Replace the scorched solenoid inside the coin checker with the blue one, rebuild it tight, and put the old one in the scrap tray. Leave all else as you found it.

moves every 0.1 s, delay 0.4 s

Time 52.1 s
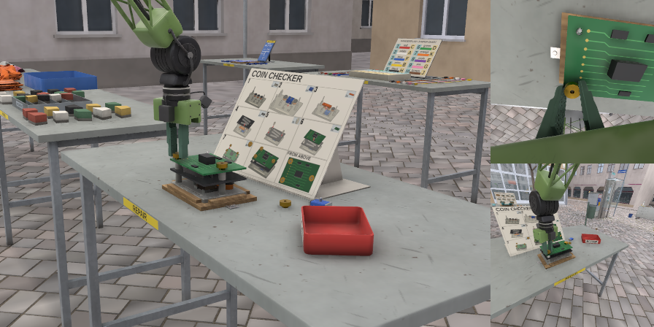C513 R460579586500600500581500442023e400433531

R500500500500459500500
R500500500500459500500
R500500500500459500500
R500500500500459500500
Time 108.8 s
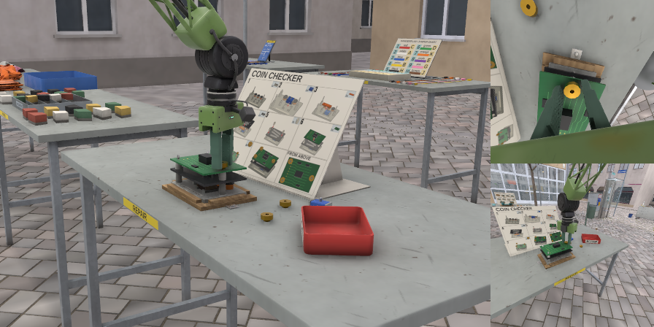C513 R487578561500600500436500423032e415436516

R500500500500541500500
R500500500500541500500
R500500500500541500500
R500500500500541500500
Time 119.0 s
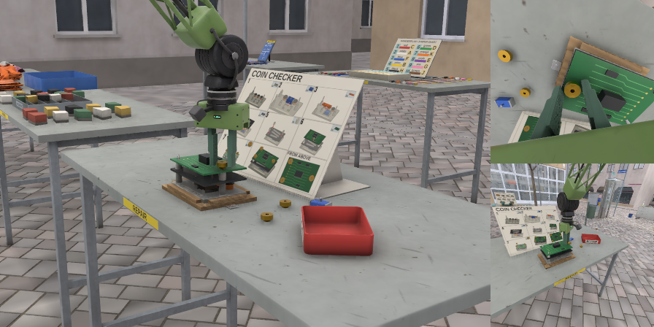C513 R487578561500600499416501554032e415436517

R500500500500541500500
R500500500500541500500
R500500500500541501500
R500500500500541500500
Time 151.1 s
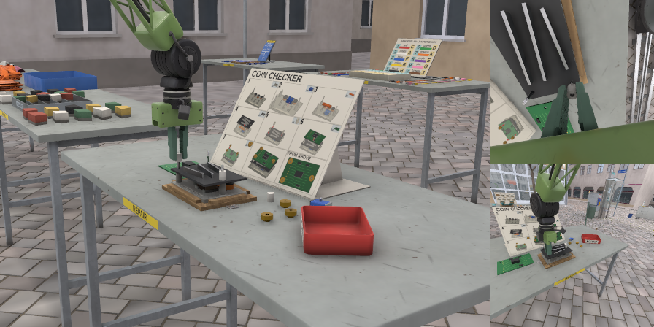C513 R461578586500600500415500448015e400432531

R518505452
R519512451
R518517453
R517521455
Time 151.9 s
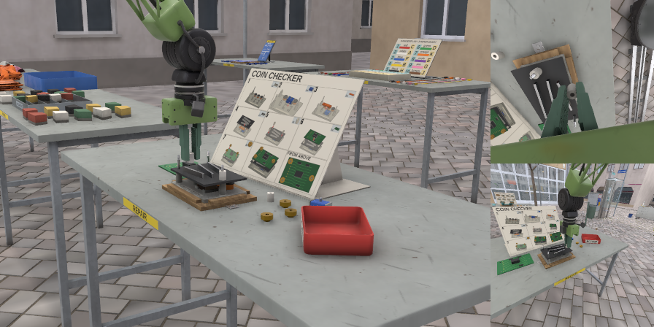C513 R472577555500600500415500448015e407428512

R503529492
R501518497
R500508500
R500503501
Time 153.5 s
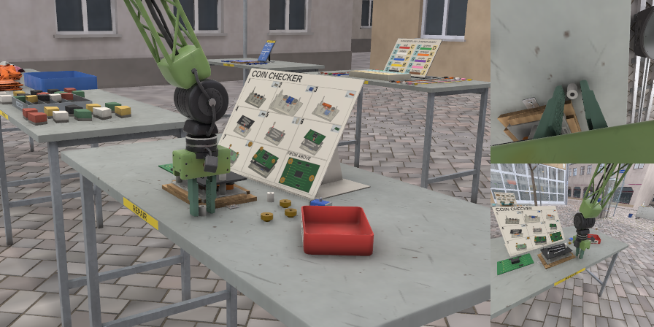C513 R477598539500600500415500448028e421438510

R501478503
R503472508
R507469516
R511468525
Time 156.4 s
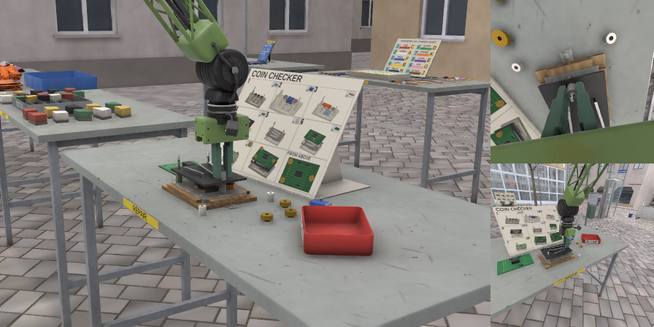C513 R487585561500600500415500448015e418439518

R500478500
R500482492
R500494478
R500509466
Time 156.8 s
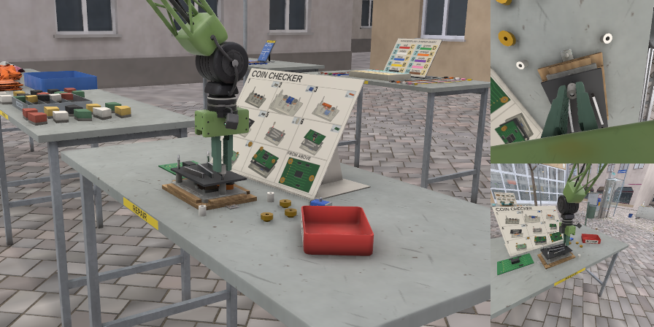C513 R487579561500600500415500448015e416437517

R500519461
R499528462
R499534464
R499535471
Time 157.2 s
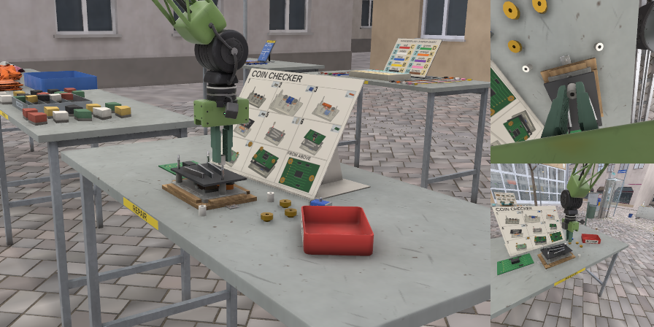C513 R487576553500600500415500448015e415433511

R500533481
R500527490
R499516495
R499508499
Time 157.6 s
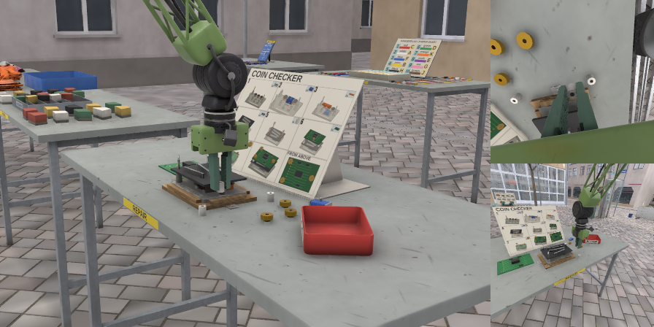C513 R486589538500600500415500448015e421436506

R500504501
hold
hold
R500500500500499500513
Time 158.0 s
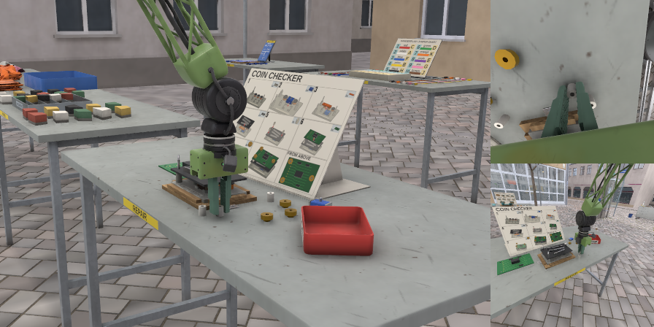C513 R486597535500600500415500448015e426440507

hold
R500500500
hold
hold
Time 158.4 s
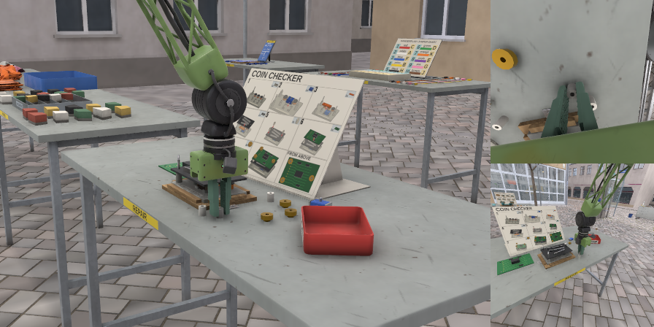C513 R486598536500600500415500448016e426441507

R500496500
R500491500
R500484500
R500479501500501500500
R499471505
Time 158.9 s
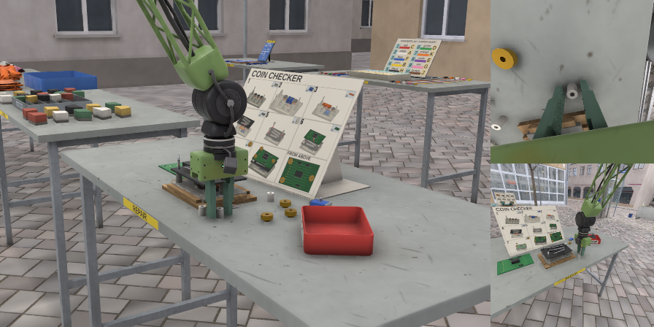C513 R486598536500600500415500447028e426440507

R497463513500502500515
R495463527500504500500
R494469539500505500500
R492480548500505500500
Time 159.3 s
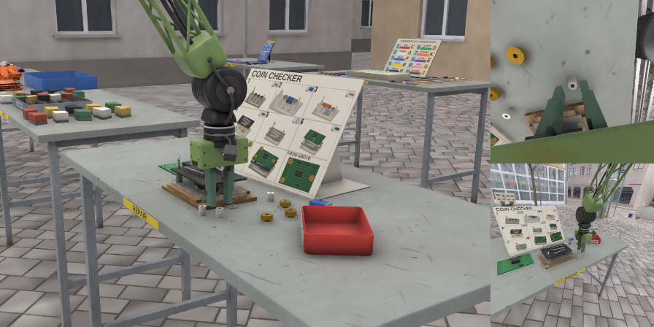C513 R486589536500600500415500448028e421435505

R491488552500505500500
R491497554500505500500
R491505552500505500500
R492513543501504500500
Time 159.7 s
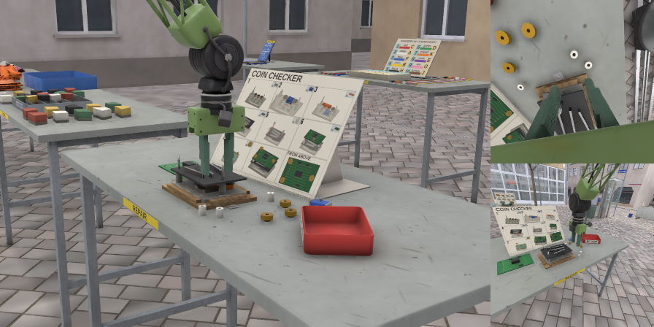C513 R484575551500600500411500454043e412431510

R494519532501503500500
R497520516
R499517506500501500500
R500511500
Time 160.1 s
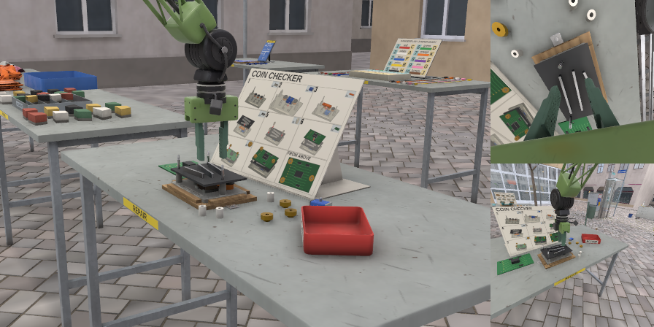C513 R480577573500600500408500460043e411436523

R501507500
hold
R500501499
hold
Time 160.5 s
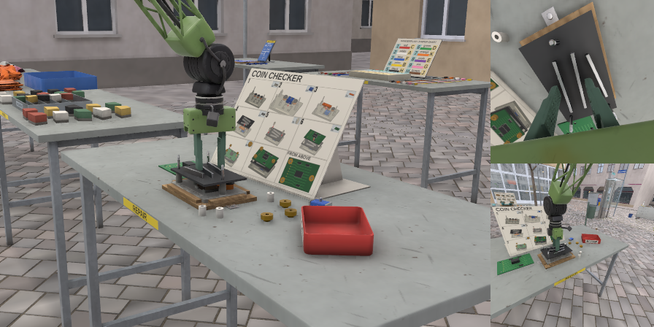C513 R480584577500600500408500462043e413440528

R500500500
R500500500500500500477
R500500500
hold
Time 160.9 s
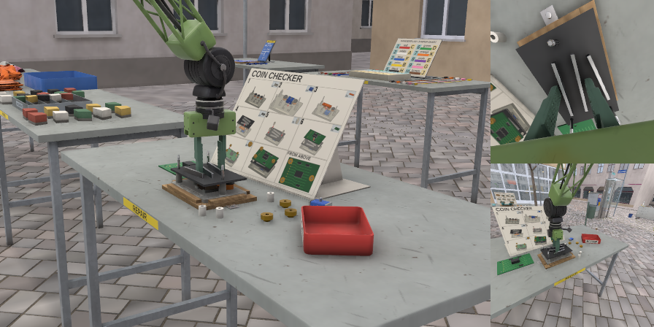C513 R480585577500600500408500462043e413441528

hold
hold
hold
R500499500
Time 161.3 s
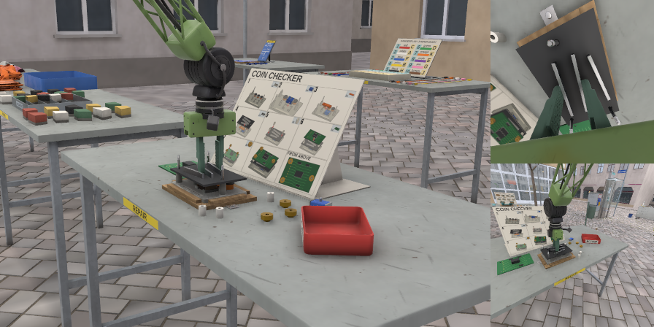C513 R480585577500600500408500462032e413441528

R500496500
R500492500
R500486500
R500482500
R500477500
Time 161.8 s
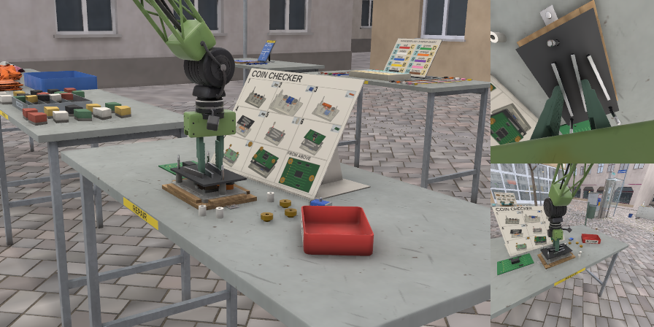C513 R480585577500600500408500462032e413440528

R501475498
R504475486
R508479473
R511487460
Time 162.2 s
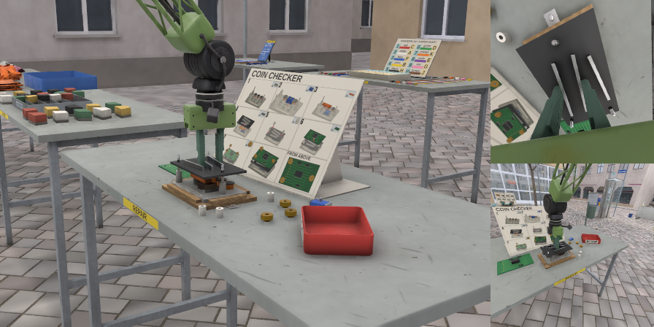C513 R480578577500600500408500462032e410437525

R514496453
R515502449
R515506449
R515508450
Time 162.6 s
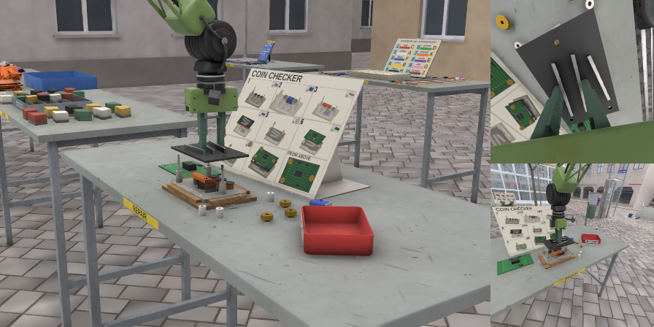C513 R482569569500600500408500462032e409431517

R515511450
R515513451
R514515451
R514518453
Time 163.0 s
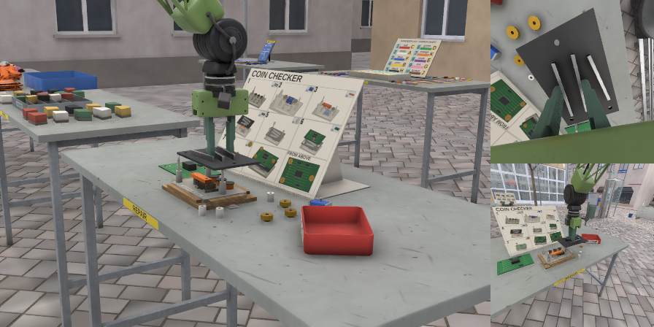C513 R488570548500600500408500462032e413430506

R514522454
R513526457
R512530461
R508532471
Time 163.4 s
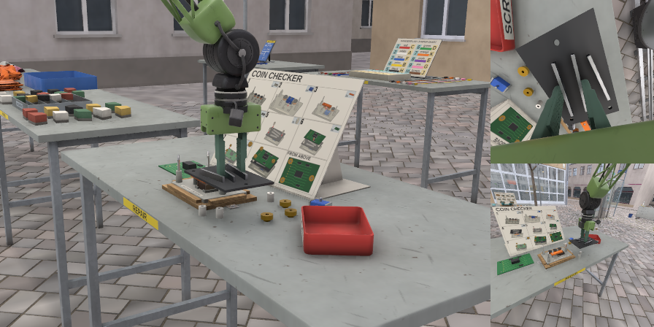C513 R494576527500600500408500462032e420431495

R505530482
R502521492
R501511498
R500505500
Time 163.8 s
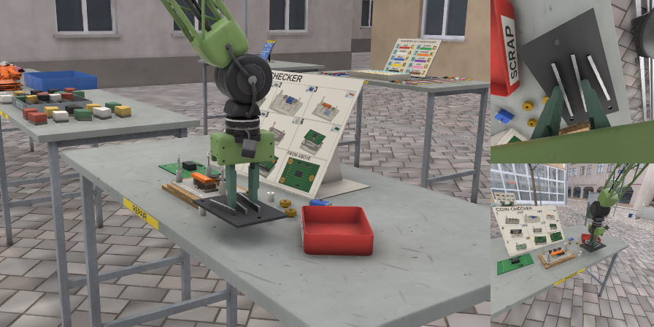C513 R499588509500600500408500462032e429437488

R500503500
hold
hold
hold
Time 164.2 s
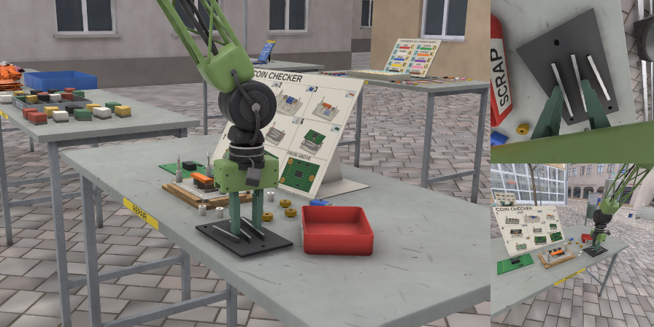C513 R500596506500600500408500462032e433441488

hold
R500500500500500500510
hold
hold
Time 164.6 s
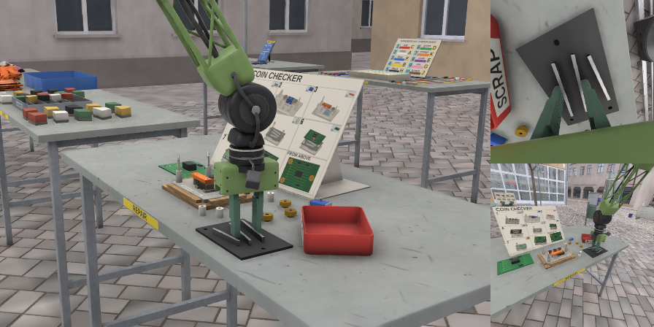C513 R500597506500600500408500462032e433441487

hold
hold
R500497500
R500494500
R500490500
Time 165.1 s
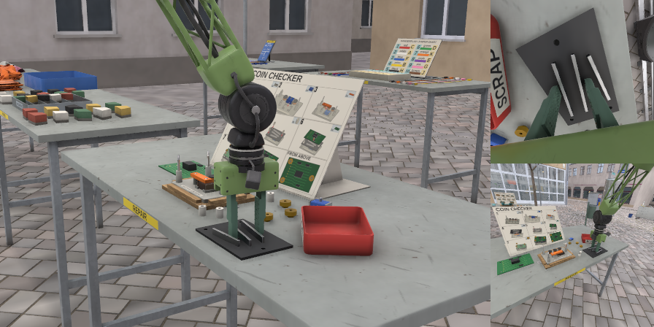C513 R500597506500600500408500462042e433441487

R499486502
R496477510500499500500
R492470520500498500485
R488470532500498500500
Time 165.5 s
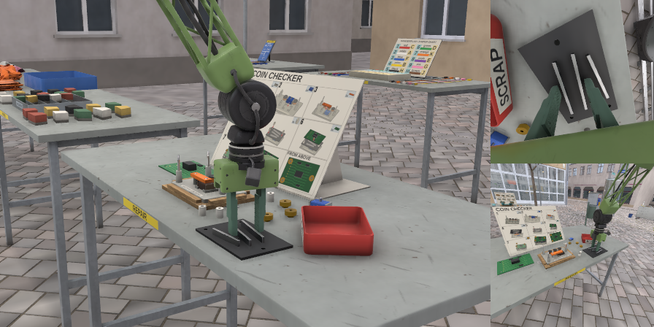C513 R500594506500600500408500462042e432439487

R484475540500498500500
R482481546500497500500
R481484548500497500500
R482488549500497501500
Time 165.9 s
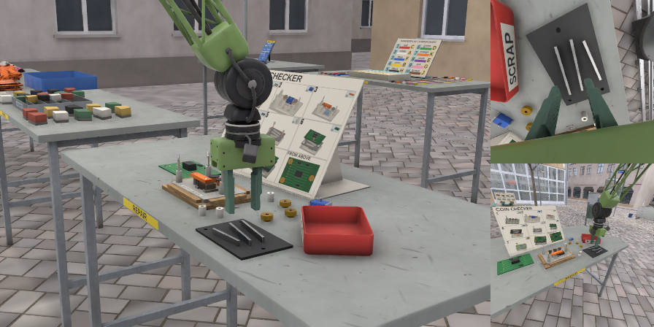C513 R497583514500600500408500460031e424433490

R481490549500497501500
R481492550501497500500
R480496550501497500500
R480500550500497500500
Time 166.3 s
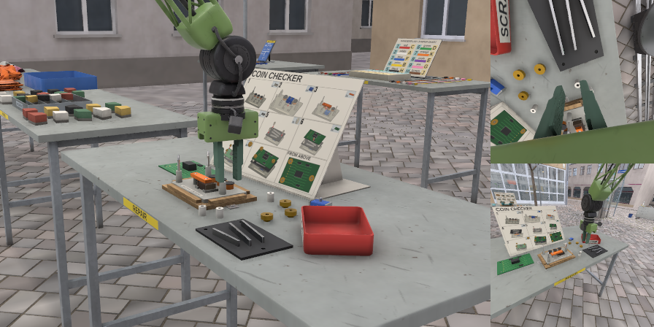C513 R489576534500600499410500456027e416430501

R481503550500497500500
R481509550501497500500
R482516545501497500500
R487524534500498500500
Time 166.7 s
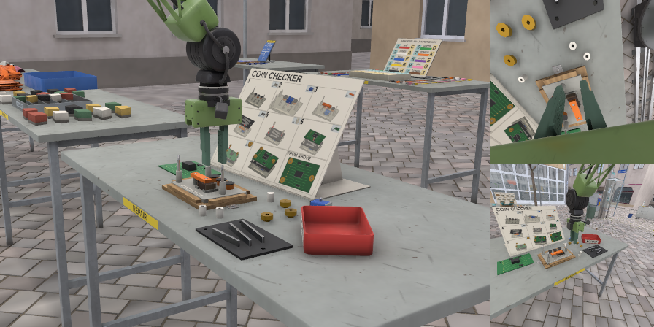C513 R481574555500600500412500452027e410430512

R492527522500498500500
R497524510
R499518503
R499511500
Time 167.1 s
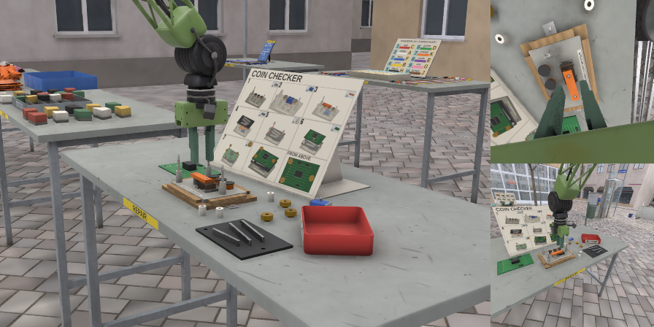C513 R474580574500600500414500449027e409435525

R500508500
hold
hold
hold
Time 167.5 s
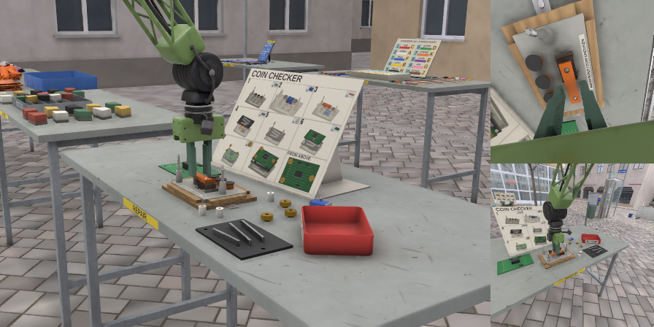C513 R473589577500600500415500448027e412440529

R500500500500500500482
hold
hold
hold
hold
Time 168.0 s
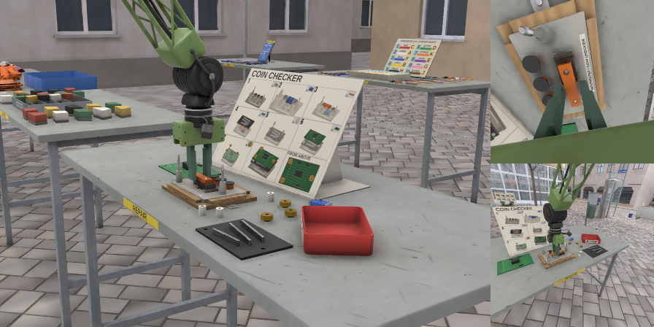C513 R473589577500600500415500448027e412440529

hold
R500499500
R500497500
R500494500
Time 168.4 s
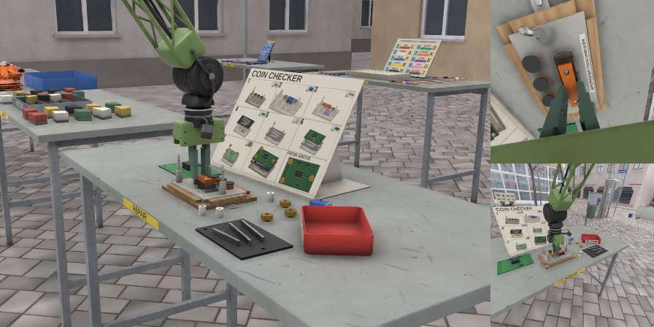C513 R473589577500600500415500448017e412441529

R500491500
R501487499
R506477495
R514469490
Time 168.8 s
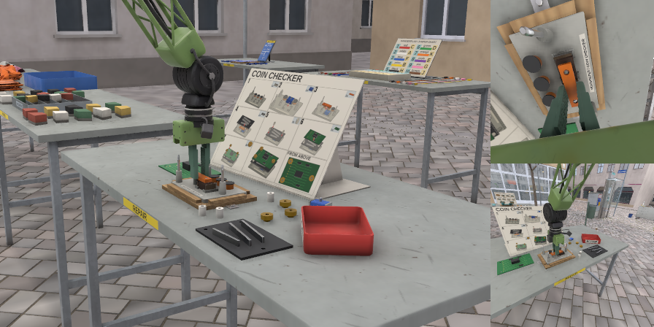C513 R473589577500600500415500448017e411440529

R525471481
R535480474
R541492470
R542501470
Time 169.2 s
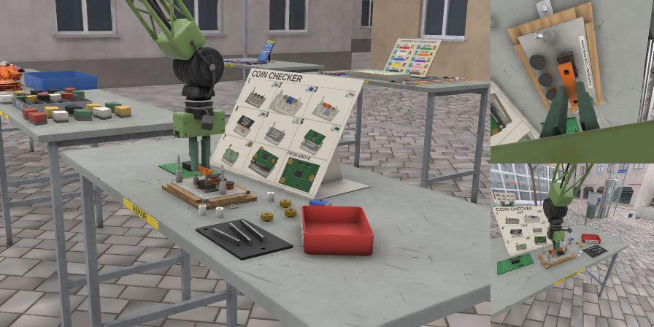C513 R475581575500600500415500448017e409436525

R541514471
R538523473
R531534477
R524540482
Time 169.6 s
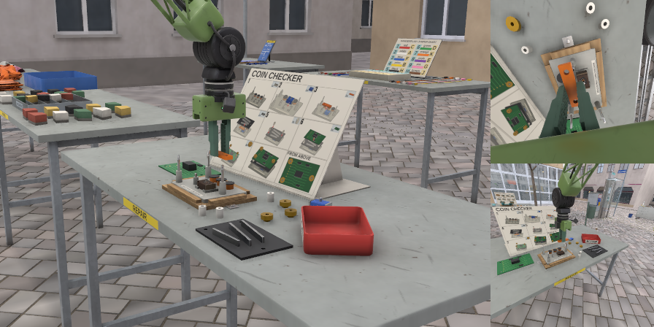C513 R490574564500600500415500448017e416437516

R514541490
R507536495
R502524499
R500513499
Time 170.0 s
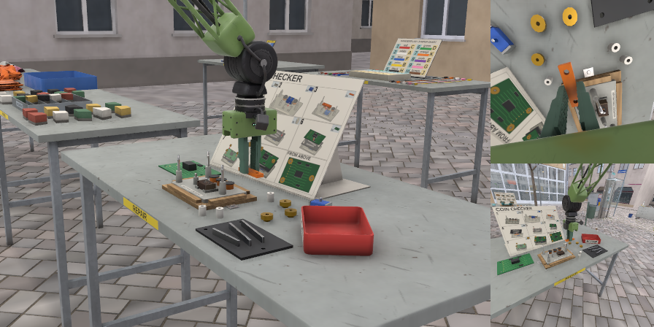C513 R504585553500600500415500448017e429447513

R499504500
R500502500
hold
hold
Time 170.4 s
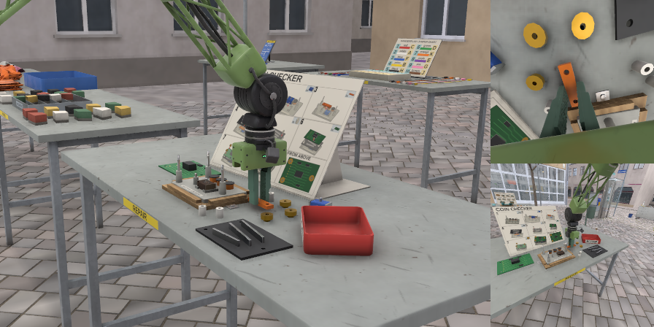C513 R507598551500600500415500448017e435453515

hold
R500500500500500500510
R500500500500500500509
hold
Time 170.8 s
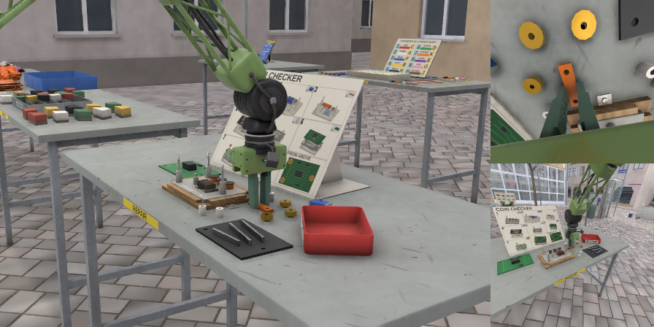C513 R507599551500600500415500448017e435453515

hold
R500499500
R500496500
R500492500
R500488500
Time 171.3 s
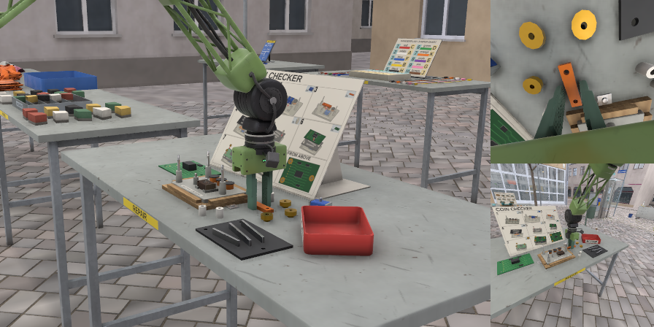C513 R507599551500600500415500448026e435453515

R498480501
R495467503
R488459508500500500512
R478458514
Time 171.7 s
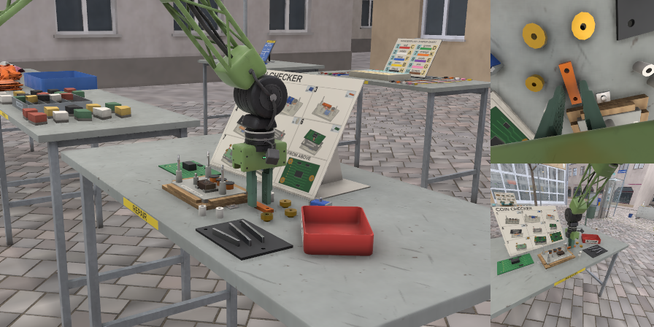C513 R507596551500600500415500448026e434452514

R467466520
R460476524
R457491527
R456507527
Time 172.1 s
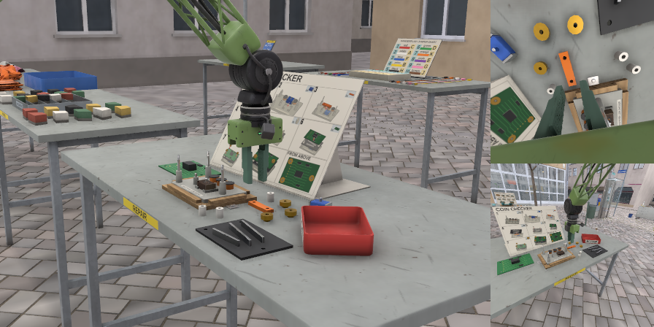C513 R502580555500600500415500448037e425442513

R463519522
R475528515
R488530508
R496525503
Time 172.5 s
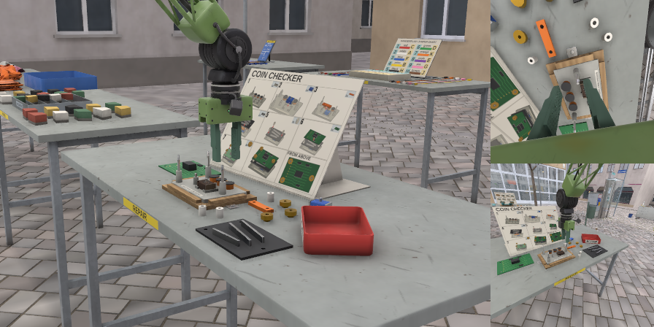C513 R485576566501600500415500448038e413435519

R499518500
R500514499
R500510500
R500506500
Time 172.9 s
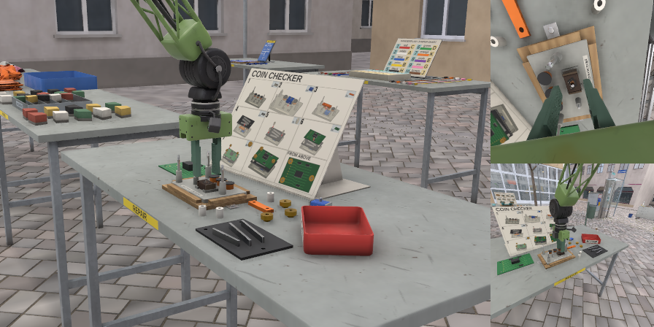C513 R478587570500600500415500448038e414439524

hold
R500501500
hold
hold
